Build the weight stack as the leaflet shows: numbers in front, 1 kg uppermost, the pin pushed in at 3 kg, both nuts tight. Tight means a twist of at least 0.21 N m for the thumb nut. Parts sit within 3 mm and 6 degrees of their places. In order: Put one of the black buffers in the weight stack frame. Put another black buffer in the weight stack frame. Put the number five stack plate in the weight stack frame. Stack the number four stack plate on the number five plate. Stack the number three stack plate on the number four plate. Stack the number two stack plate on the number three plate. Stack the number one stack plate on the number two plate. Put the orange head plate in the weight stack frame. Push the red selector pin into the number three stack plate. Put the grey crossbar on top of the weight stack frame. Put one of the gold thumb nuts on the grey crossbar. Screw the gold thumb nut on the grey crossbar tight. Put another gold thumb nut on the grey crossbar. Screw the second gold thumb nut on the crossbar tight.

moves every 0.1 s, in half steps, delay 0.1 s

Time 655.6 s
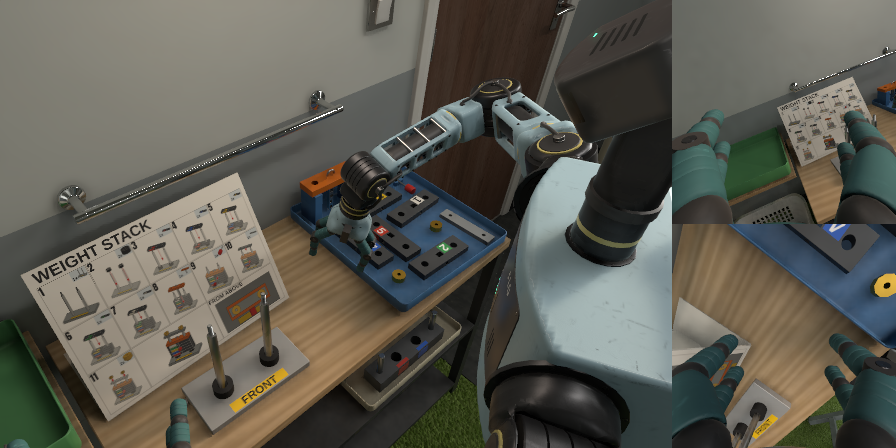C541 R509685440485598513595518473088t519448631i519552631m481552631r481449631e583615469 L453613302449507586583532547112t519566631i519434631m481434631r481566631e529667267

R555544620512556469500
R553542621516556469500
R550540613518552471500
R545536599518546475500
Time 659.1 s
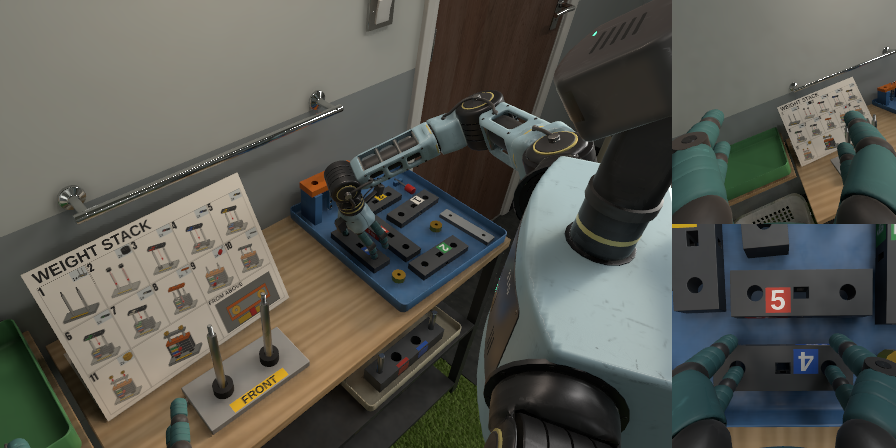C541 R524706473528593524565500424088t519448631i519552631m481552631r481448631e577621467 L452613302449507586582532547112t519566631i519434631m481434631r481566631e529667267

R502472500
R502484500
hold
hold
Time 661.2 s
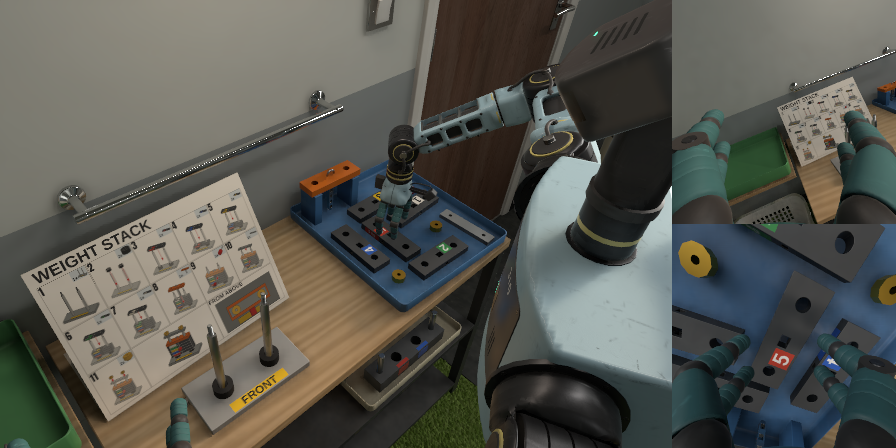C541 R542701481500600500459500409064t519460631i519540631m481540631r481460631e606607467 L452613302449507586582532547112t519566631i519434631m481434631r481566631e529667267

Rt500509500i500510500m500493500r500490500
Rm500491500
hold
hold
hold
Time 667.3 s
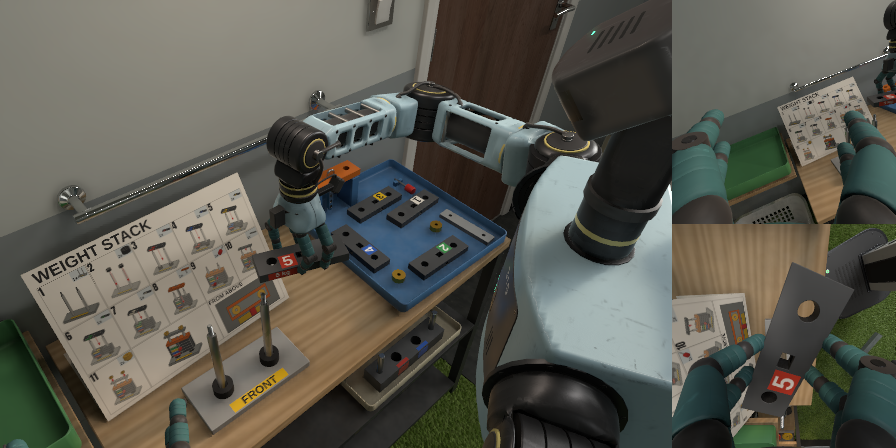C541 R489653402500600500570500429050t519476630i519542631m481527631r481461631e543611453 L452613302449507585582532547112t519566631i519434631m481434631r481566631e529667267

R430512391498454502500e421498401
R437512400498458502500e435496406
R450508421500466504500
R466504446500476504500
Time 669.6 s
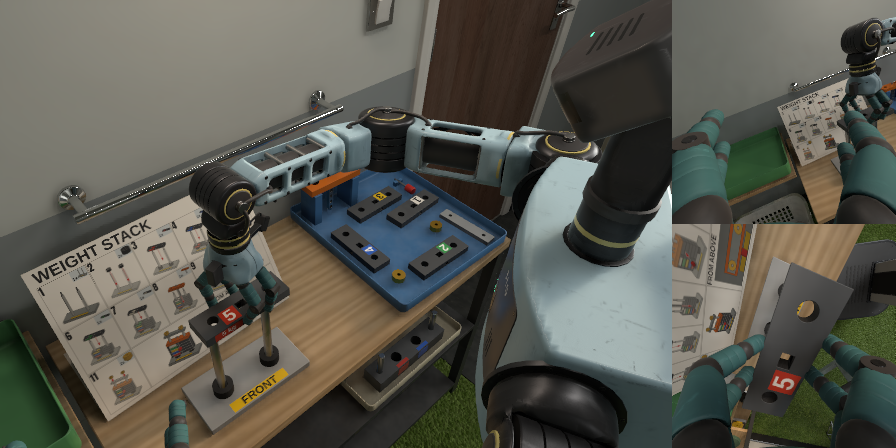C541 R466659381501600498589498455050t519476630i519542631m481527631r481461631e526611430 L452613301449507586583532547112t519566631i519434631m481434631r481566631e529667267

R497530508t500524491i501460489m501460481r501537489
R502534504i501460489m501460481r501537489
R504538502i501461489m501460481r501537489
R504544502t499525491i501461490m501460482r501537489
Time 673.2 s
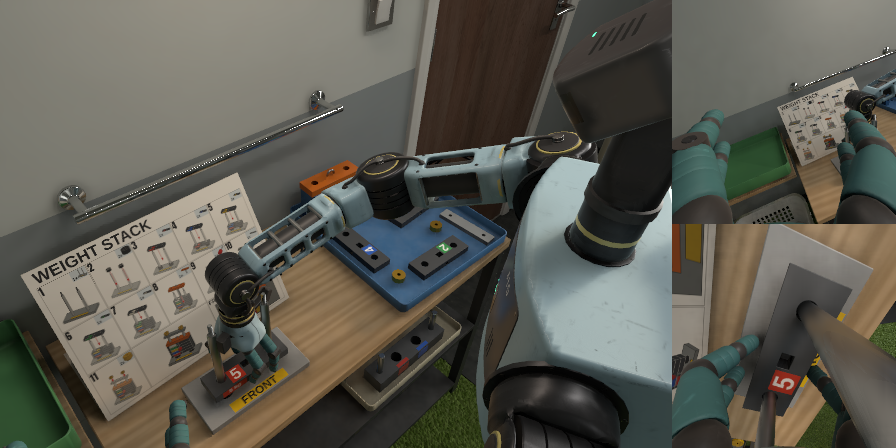C541 R465704383501600498589498454066t518468631i519551631m481532631r481449631e528630424 L452613301449507586583532547112t519566631i519434631m481434631r481566631e529667267

hold
hold
hold
R504480502
R504458502
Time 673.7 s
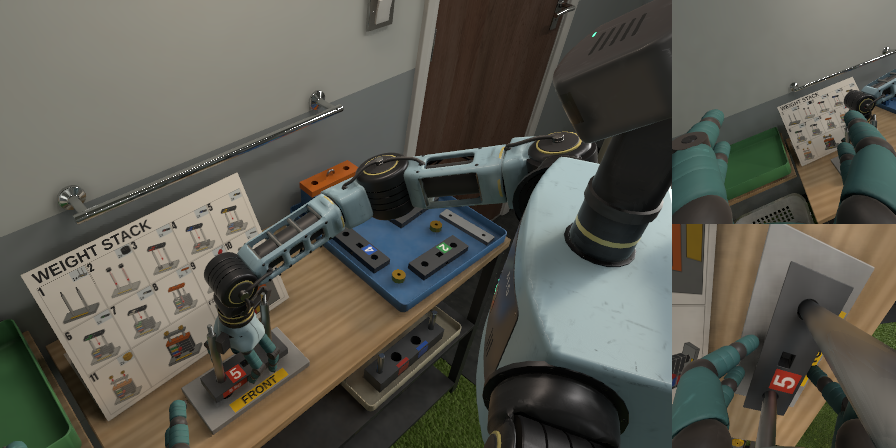C541 R464704383501600497589498454066t518468631i519551631m481532631r481449631e528630423 L452613301449507586583532547112t519566631i519434631m481434631r481566631e529667267

R502424502
R502398502
R502378502
R504368502
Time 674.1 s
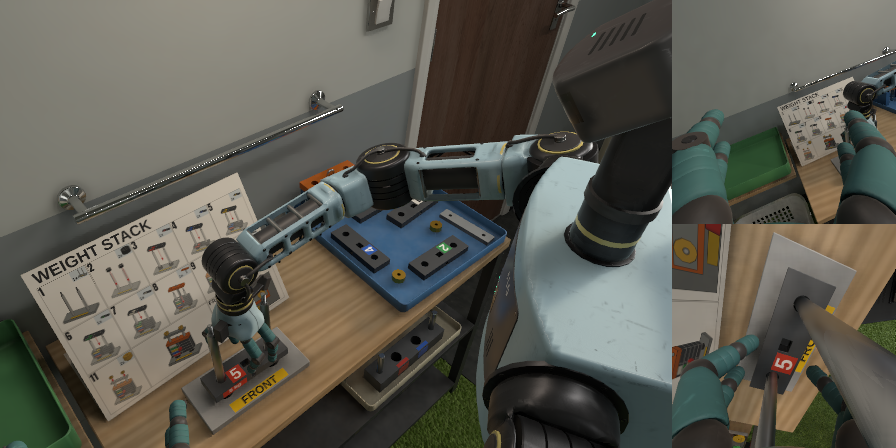C541 R465693383500600497588499453066t518468631i519551631m481532631r481449631e527626427 L452613301449507586583532547112t519566631i519434631m481434631r481566631e529667267

R502362502
R506366504500498500500
R522392521502488502500
R541426543504474506500
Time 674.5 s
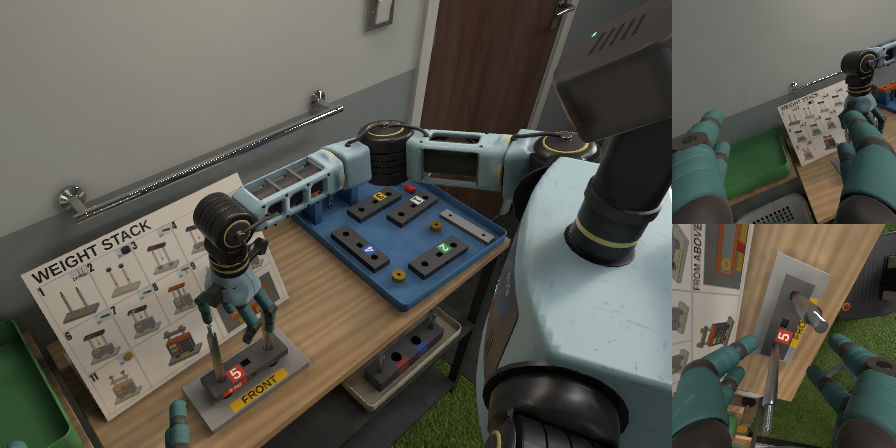C541 R465671383500600497589499454066t518468631i519551631m481532631r481449631e526616430 L452613301449507586583532547112t519566631i519434631m481434631r481566631e529667267

R563476570507458512500
R576516587509446513500
R585544594511440515500
R587554596515440513500
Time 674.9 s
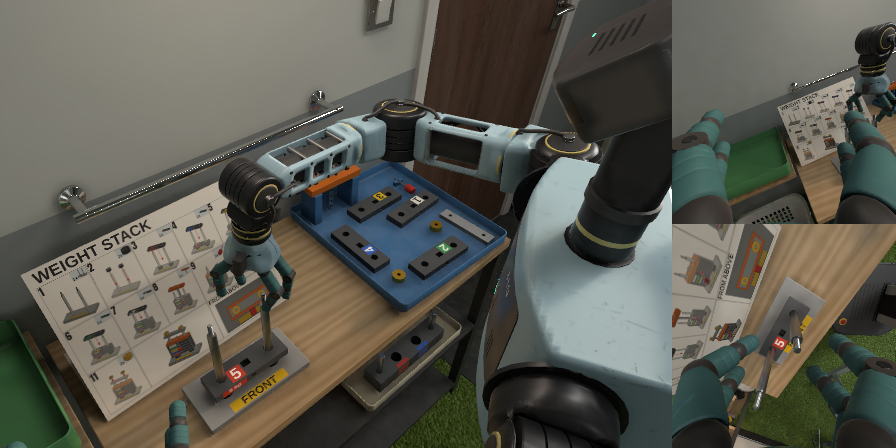C541 R473663393493600500596506473066t518468631i519551631m481532631r481449631e534613443 L452613301449507586583532547112t519566631i519434631m481434631r481566631e529667267

R587556596517440513500
R587556596517440513500
R587556596519440513500
R587554596519442511500
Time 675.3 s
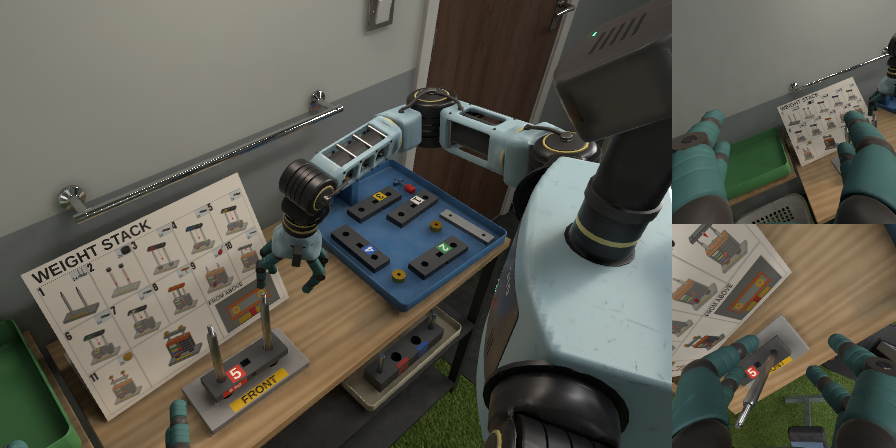C541 R487673409483598505598516509066t518468631i519551631m481532631r481449631e552615459 L452613301449507586583532547112t519566631i519434631m481434631r481566631e529667267

R583554596519442507500
R579552599518444503500
R573552603516446497500
R568550609513446491500
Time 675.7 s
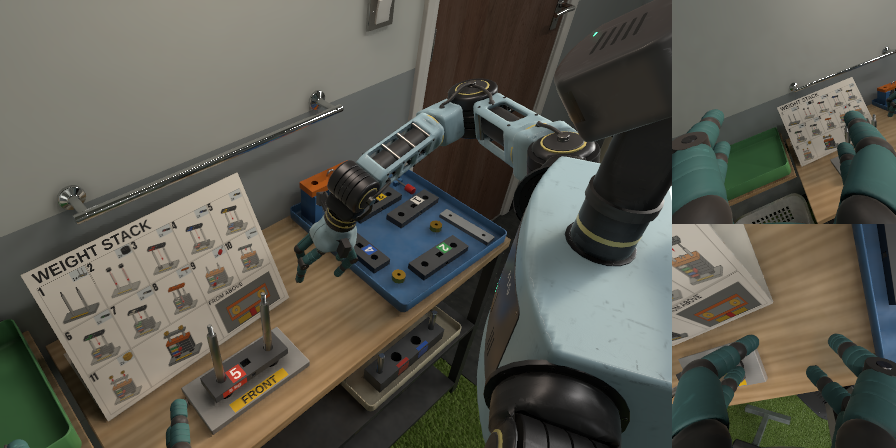C541 R501682426475597508588519543066t518468631i519551631m481532631r481449631e574615467 L453613302449507586583532547112t519566631i519434631m481434631r481566631e529667267

R560548614509448483500
R556546616504448478500
R551544619500450474500
R549542619498452474500
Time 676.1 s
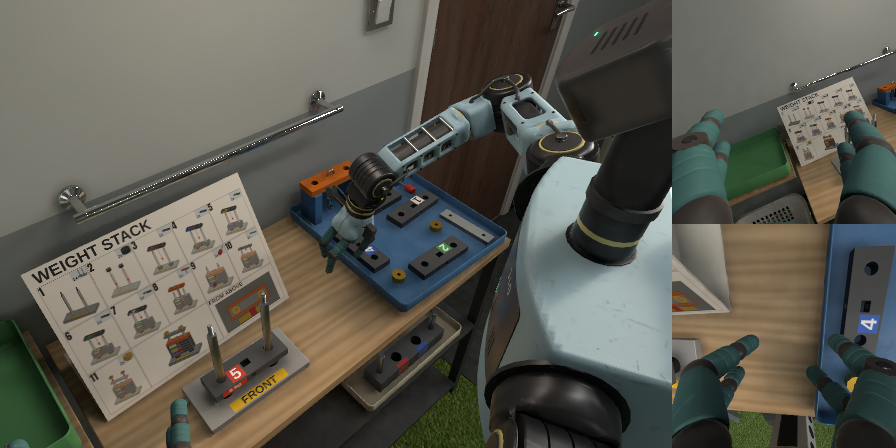C541 R511691445481598507571509570066t518468631i519551631m481532631r481449631e589613469 L453613302449507586583532547112t519566631i519434631m481434631r481566631e529667267

R544540611498454476500
R539536599496458478500
R531526576497468482500
R522518555497478488500
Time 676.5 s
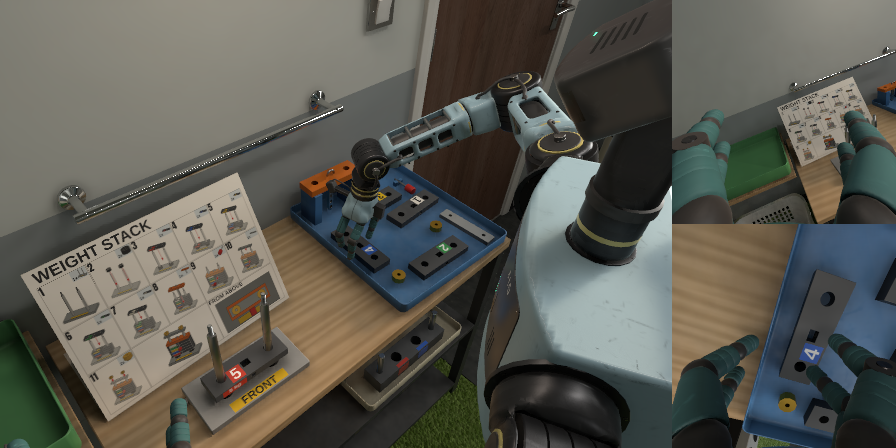C541 R519698464494600501550502586066t518468631i519551631m481532631r481449631e592612469 L453613302449507586583532547112t519566631i519434631m481434631r481566631e529667267

R512508529500488494500
hold
hold
hold
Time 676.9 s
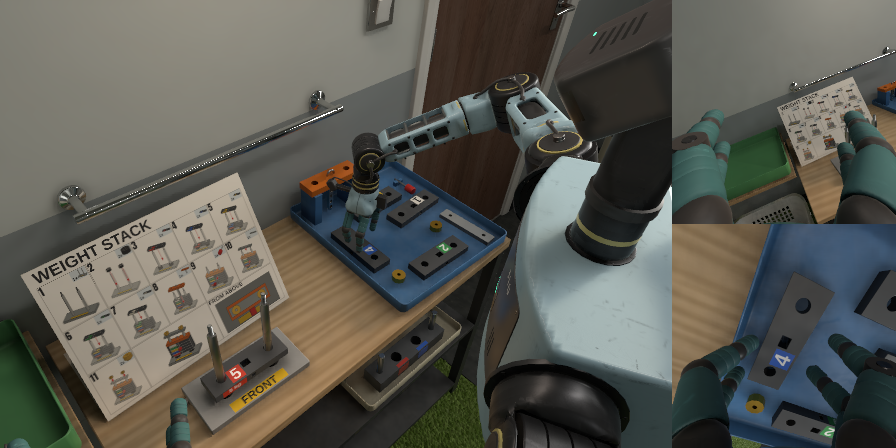C541 R522701472499600499541501591066t518468631i519551631m481532631r481449631e591613469 L452613302449507586582532547112t519566631i519434631m481434631r481566631e529667267

hold
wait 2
R500500496
hold
hold
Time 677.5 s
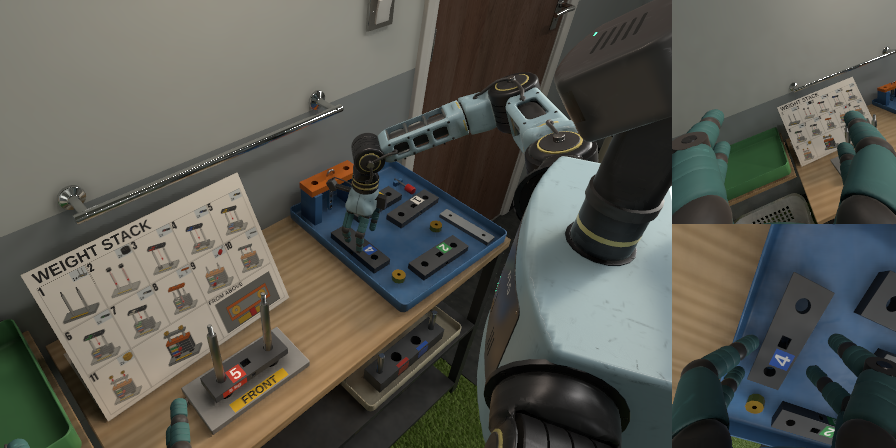C541 R522701471499600500541500591066t518468631i519551631m481532631r481449631e591613469 L453613302449507586582532547112t519566631i519434631m481434631r481566631e529667267

hold
R502514500500498500500
R504532500
R504548500e478510500
R502552498
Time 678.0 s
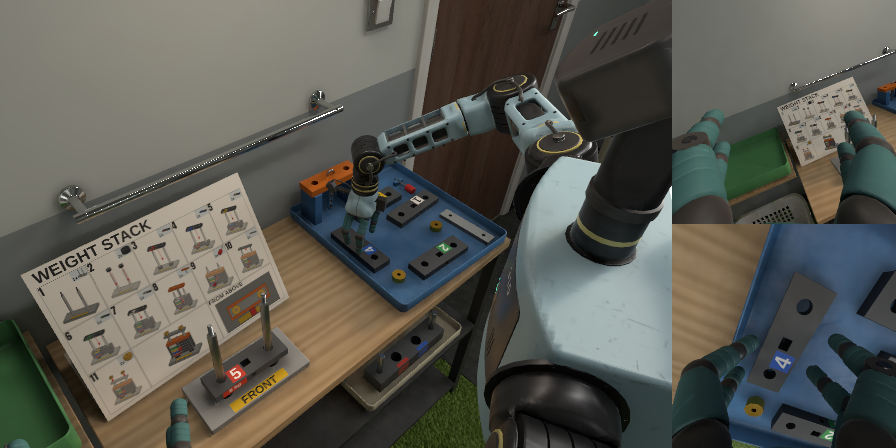C541 R522703471500600500541500591066t518468631i519551631m481532631r481449631e591614469 L453613302449507586582532547112t519566631i519434631m481434631r481566631e529667267

R500544498
R502534498
R502518500
R502508500
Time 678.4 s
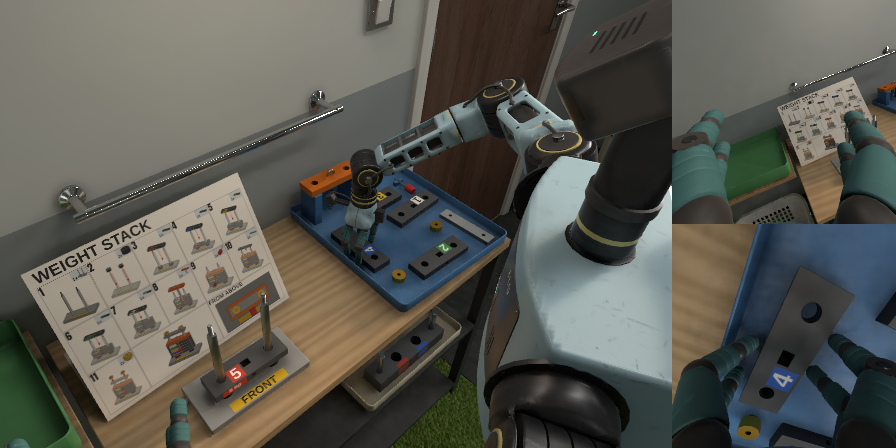C541 R522711471500600500541501591066t518468631i519551631m481532631r481449631e587615469 L452613302449507586582532547112t519566631i519434631m481434631r481566631e529667267

hold
hold
hold
Rt500512500i500487500m500488500r500512500
hold
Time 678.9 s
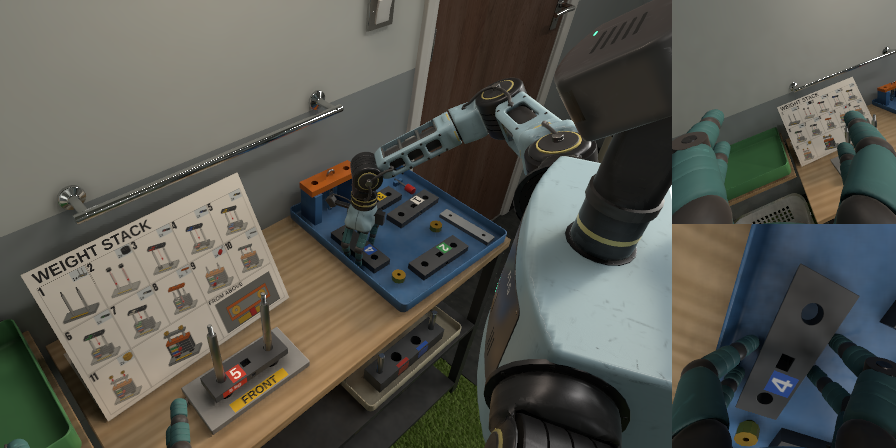C541 R522712471499600500541500591066t518468631i519551631m481532631r481449631e587616469 L452613302449507586582532547112t519566631i519434631m481434631r481566631e529667267

Rt500512500i500488500m500488500r500512500
Rt500505498i500492500m500492497r500506500
Rt500515494i500475498m500476491r500523498
Rt500524489i500459492m500463482r500538492
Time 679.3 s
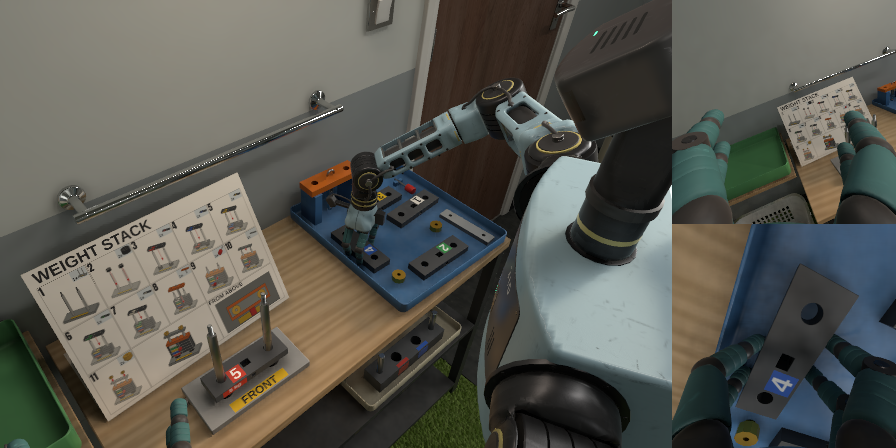C541 R522712471499600500541500591055t518475632i519545631m481527632r481456631e587616469 L453613302449507586582532547112t519566631i519434631m481434631r481566631e529667267

Rt500527488i500455489m500459479r500543489
hold
R502488498r500541489
R502472498
